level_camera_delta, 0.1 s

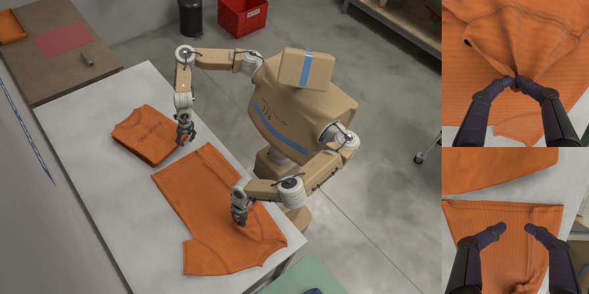R -131 1418 1034, 0 100 0, 80 0 60, 28, tips 0 -23 146, 0 22 147. L 117 1488 644, 0 100 0, 59 0 -80, 0, tips 0 7 147, 0 -9 148. Base. Camera 1558, 2 82 58, 100 -3 0

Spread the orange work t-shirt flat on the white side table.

R500500500i500500500 L498500499500500500500t500464475i500548461 B500500500
